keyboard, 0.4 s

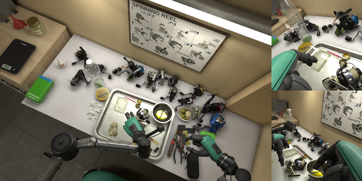R 232 805 60, -63 77 12, -20 -31 93, 10, tips 15 29 124, 15 64 125, 6 44 74, -10 40 66, -22 39 60. L 7 919 177, 12 96 24, 62 12 -78, 96, tips 15 13 123, 24 -105 125, 6 -106 126, -10 -40 66, -22 -39 60. Base. Camera 1039, 0 93 36, 100 0 0

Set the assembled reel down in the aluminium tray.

R> x1 L> a54 r36 w8 e8
